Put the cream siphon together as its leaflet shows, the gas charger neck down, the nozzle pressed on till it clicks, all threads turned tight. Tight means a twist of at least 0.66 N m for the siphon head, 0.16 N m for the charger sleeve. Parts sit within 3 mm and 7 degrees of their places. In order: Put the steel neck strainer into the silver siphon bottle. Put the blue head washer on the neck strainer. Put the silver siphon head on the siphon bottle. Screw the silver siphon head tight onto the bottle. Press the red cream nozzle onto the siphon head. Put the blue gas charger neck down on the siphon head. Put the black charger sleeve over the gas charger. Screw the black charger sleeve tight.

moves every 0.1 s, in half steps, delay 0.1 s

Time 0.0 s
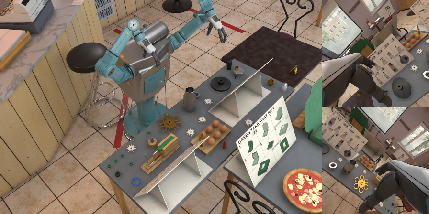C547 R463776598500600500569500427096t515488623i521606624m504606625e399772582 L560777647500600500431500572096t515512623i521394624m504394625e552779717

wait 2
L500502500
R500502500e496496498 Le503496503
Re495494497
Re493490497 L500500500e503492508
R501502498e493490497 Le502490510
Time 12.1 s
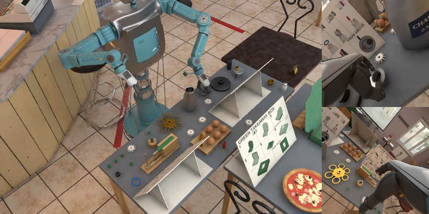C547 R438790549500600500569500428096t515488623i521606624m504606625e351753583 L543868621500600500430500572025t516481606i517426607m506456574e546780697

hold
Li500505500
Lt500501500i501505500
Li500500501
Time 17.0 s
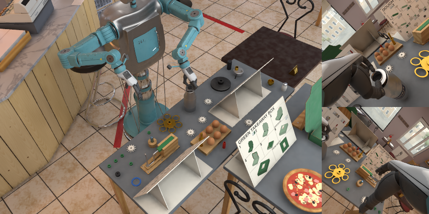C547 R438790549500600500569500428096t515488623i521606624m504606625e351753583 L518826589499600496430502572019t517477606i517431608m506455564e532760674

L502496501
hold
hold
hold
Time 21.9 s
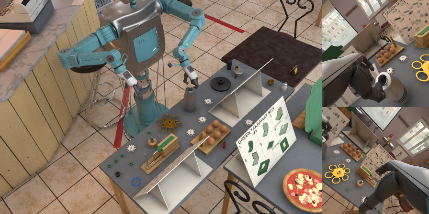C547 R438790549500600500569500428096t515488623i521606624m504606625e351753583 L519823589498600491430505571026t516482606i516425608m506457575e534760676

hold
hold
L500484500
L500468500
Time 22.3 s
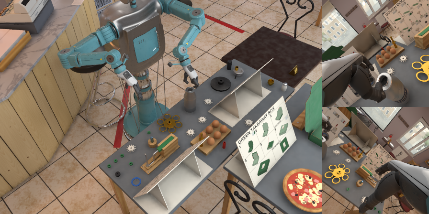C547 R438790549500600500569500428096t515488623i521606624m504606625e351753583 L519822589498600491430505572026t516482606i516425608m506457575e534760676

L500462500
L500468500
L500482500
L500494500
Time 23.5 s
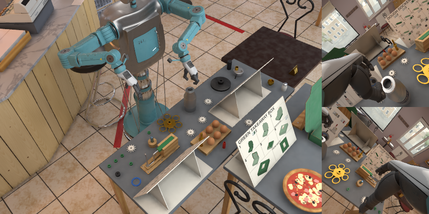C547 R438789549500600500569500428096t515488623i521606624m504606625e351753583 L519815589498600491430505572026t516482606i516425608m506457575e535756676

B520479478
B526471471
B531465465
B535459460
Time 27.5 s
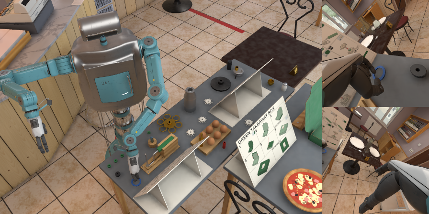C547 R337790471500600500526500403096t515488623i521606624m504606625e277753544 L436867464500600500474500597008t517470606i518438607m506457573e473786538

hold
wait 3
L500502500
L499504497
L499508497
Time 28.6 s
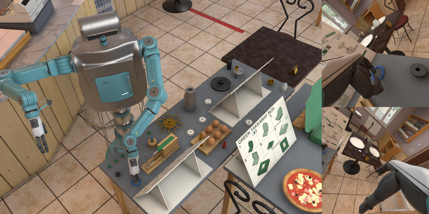C547 R337790471500600500526500403096t515488623i521606624m504606625e277753544 L436869463500600500475500597008t517469607i518436608m506457574e471787538

L500510500
L500512500
L500512500e496516505
L500510500e497518505
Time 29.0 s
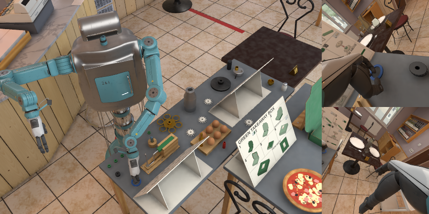C547 R337790471500600500526500403096t515488623i521606624m504606625e277753544 L436871463500600500474500597008t517469607i518436608m506457574e470788539

L500510500e497516507
L500508500e496514505
L500506500e497512503
L500506500e497512505
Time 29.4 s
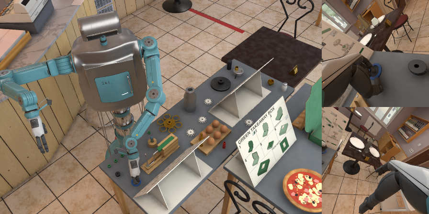C547 R337789471500600500526500403096t515488623i521606624m504606625e277753544 L436873463500600500474500597008t517469607i518436608m506457574e469792540

L501506498e496512505
Le497510503
hold
L500500500
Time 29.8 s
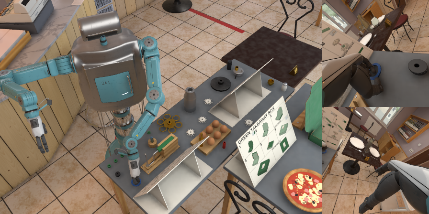C547 R337790471500600500526500403096t515488623i521606624m504606625e277753544 L436874463500600500474500597008t517469607i518437608m506457574e469794541

hold
Li499499500
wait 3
L499500502t500495500i500505501
hold
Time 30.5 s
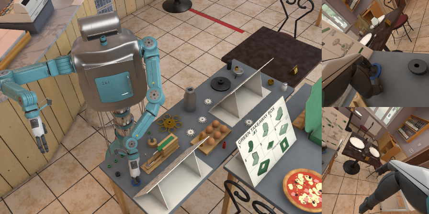C547 R337790471500600500526500403096t515488623i521606624m504606625e277753544 L436874463500600500474500597008t517469607i518436607m506457575e469794541

hold
Li501506500
Li501506500
Lt501499500i501506500
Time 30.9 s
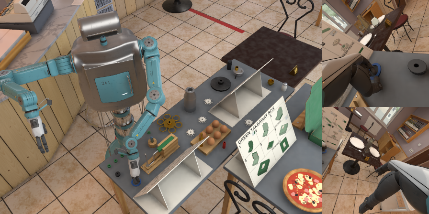C547 R337790471500600500526500403096t515488623i521606624m504606625e277753544 L436873463500600500474500597000t517464607i518441608m506457575e469794541

Lt500502499i500501499
Lt500500498i500502498m500500499
Lt500498498i500502498m500500497
hold
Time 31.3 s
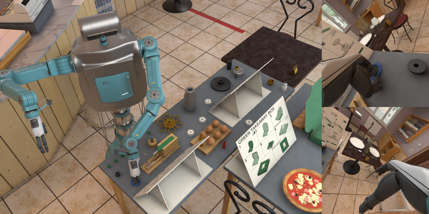C547 R337790471500600500526500403096t515488623i521606624m504606625e277753544 L436874463500600500474500597000t517466606i519445608m506457574e469794541

Lt501496499i501503499m500500497
Lm500500497
Lt500498499i500502499m500500497
Lm500500497
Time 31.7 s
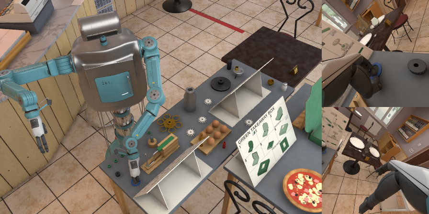C547 R337790471500600500526500403096t515488623i521606624m504606625e277753544 L436874463500600500474500597000t518465606i519446608m506457571e469794541

Lt500498499m500500497
hold
hold
L500486500
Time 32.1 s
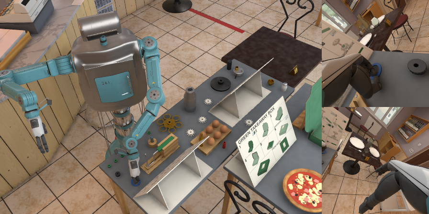C547 R337790471500600500526500403096t515488623i521606624m504606625e277753544 L436874463500600500474500597000t517465606i519445608m507457567e469794541

L500470500500502500500
L501450498500506500500
L503438499503510499500e535460490
L501424498504514500500e538450489
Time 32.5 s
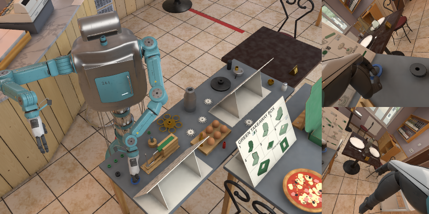C547 R337790471500600500526500403096t515488623i521606624m504606625e277753544 L436866463500600500477500597000t517465606i519446608m507457567e473791540

L500416500504516500500t501497499i501503499e540446490
L500410500504518502500m500499500e539444492
L502406501504518502500e537446495
L507406510504520500500t500496499i500504498m500499499e541448501
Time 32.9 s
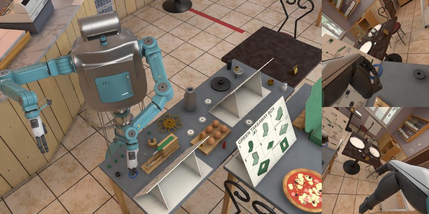C547 R337790471500600500526500403096t515488623i521606624m504606625e277753544 L436849463500600502489498599000t518465606i519446608m507456567e481780538

L514414522504522500500m500499498e551450508
L527430541506522501500t501495498i501505497m500500497
L541452559506522501500t501494497
L549470571504520500500m500500498
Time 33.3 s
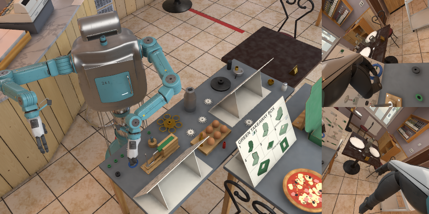C547 R337790471500600500526500403096t515488623i521606624m504606625e277753544 L440832470500600505504495600000t517465606i519446608m507455564e492770540

L553482575504520500500i501506497
L554488578506518501500t501494497
L554490578506518501500
L552488579504518500500e565482561
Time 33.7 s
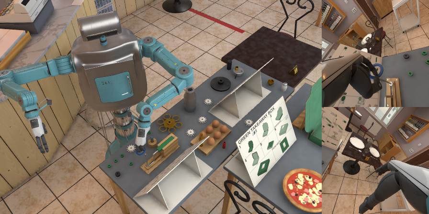C547 R337790471500600500526500403096t515488623i521606624m504606625e277753544 L451828485501600507518493598000t517465606i520446608m507455563e509767550

L552488579505518498500e564476567
L554490578505518498500
L554490578505518498500
L554490578506520501500
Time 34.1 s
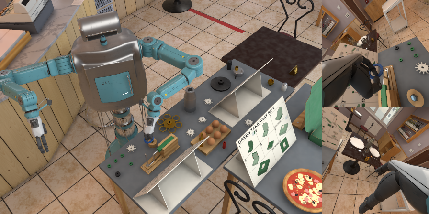C547 R337790471500600500526500403096t515488623i521606624m504606625e277753544 L462825501504600509530490595000t517465606i520446608m507455563e522763564

L553490577506520501500
L553492577505518498500
L553494577505518498500
L554496580505518498500
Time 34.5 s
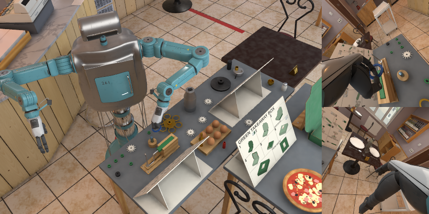C547 R337790471500600500526500403096t515488623i521606624m504606625e277753544 L473823517506599511543487589000t517465606i520446608m507455563e531761581

L554498580505518498500
L554498578505518498500
L554498578503518497500
L553496577503518497500
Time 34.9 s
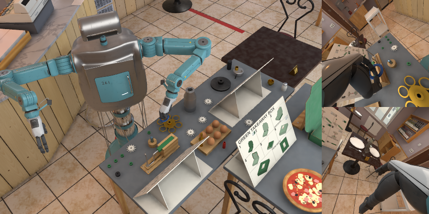C547 R337790471500600500526500403096t515488623i521606624m504606625e277753544 L484822534509599513554485583000t517465606i520446608m507455563e536761601

L553496577505518498500
L553498577505518498500
L554498578505518498500
L554498580503520497500
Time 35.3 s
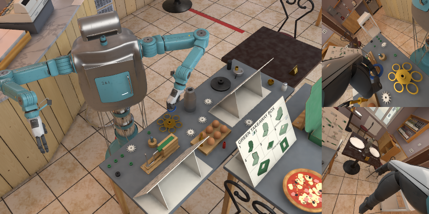C547 R337790471500600500526500403096t515488623i521606624m504606625e277753544 L495822550512598513564482575000t517465606i520446608m507455563e535761622

L554498580503520497500e472506590
L553496577503518497500e467512582
L553496575503518497500
L553496577503518497500
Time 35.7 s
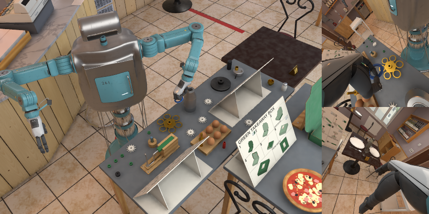C547 R337790471500600500526500403096t515488623i521606624m504606625e277753544 L506821566515598513573480565000t517465606i520446608m507455563e529762641

L553498577503518497500
L552498574503518497500
L549500571503518497500e466504541
L540502560503514497500e471504535
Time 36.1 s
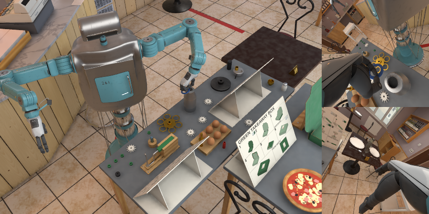C547 R337790471500600500526500403096t515488623i521606624m504606625e277753544 L516820582518598512581478555000t517465606i520446608m507455563e520763655

L533506548503512497500e478506523
L522514530e489498515
Re500498500 L511520514t502495498i500504497e496500505
L504514502501502498500t502497499i500503498m500500501
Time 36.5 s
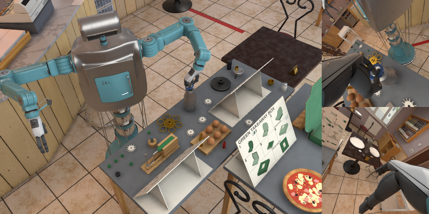C547 R337789471500600500526500403096t515488623i521606624m504606625e277753544 L522822591520597512584477549000t517465606i520446608m507455563e515764661

L500508500m500500502
L499498497501500498500m500501503
L500500500
hold
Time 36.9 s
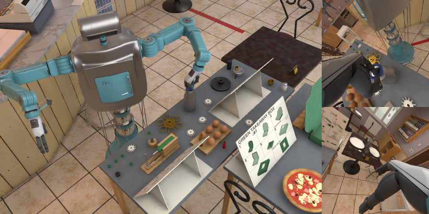C547 R337790471500600500526500403096t515488623i521606624m504606625e277753544 L522824591521597513584475548000t519465607i519446608m507456565e515764661

hold
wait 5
L499504497504498502500
L497506497506498501500
L496508494509498500500
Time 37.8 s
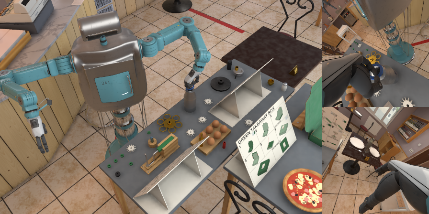C547 R337790471500600500526500403096t515488623i521606624m504606625e277753544 L522824591520597514584475549000t519465607i519446608m507456566e516763660

L495510496509498500500
L495510496508498502500
L497510497506498501500
L497510497
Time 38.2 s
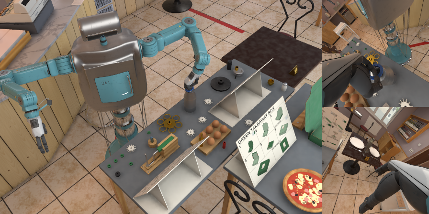C547 R337790471500600500526500403096t515488623i521606624m504606625e277753544 L521826590520596520583472548000t519465607i519446608m507456566e519762657

L500510500
L502510501
L504508502
L504506502
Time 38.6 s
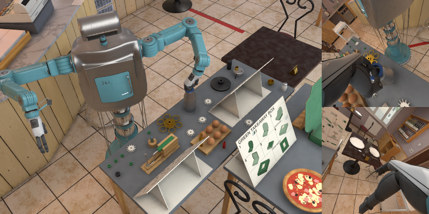C547 R337790471500600500526500403096t515488623i521606624m504606625e277753544 L521828590520596521583472548000t519465607i519446608m507456566e520762656

L504506502
L503506503
L502506501
L500504500
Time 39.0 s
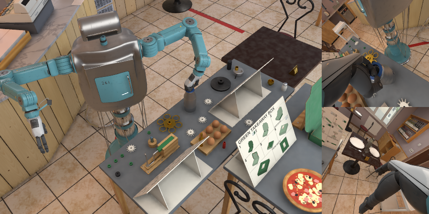C547 R337790471500600500526500403096t515488623i521606624m504606625e277753544 L522829590520596521583472548000t519465607i519447608m507456566e520762656

L498504499
L498506499t500496498m500500501
L500500500t500495497
Lm500499499
Lt500494497m500499498
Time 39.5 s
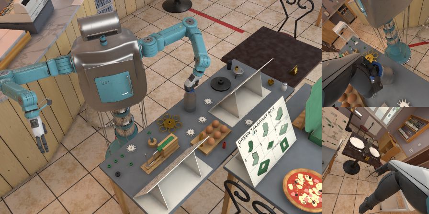C547 R337790471500600500526500403096t515488623i521606624m504606625e277753544 L522830590520596521583472548000t519465607i520447607m507456566e520762656

hold
hold
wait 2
L502500501
hold
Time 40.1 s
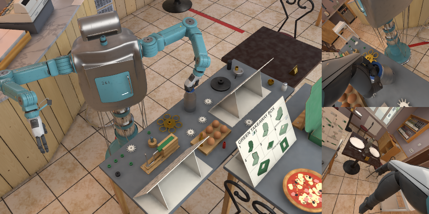C547 R337790471500600500526500403096t515488623i521606624m504606625e277753544 L522830590520596521583472548000t519465607i520447607m507455565e520762656

hold
L502500501
hold
hold
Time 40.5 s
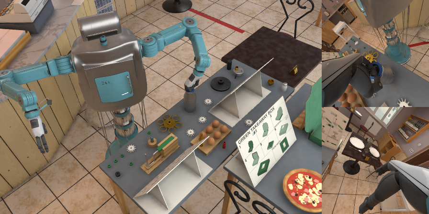C547 R337790471500600500526500403096t515488623i521606624m504606625e277753544 L522829590520596521583472548000t519465607i519447607m507455565e520762656

hold
Lt500497499i500501500m500500499
Lt500501500i500501500m501500500
Li500499500m500500501
Lt500502500i500498500m500500501
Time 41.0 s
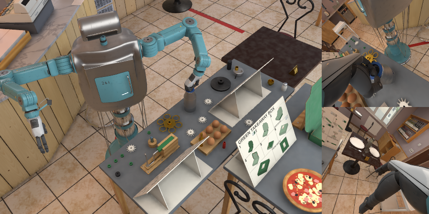C547 R337790471500600500526500403096t515488623i521606624m504606625e277753544 L522829590520596521583472548000t519465607i519447608m507455564e520762656

Lt500503500i500497500
Lt500505500i499493500m500500502
Lt500502500m500501505
Li499494500
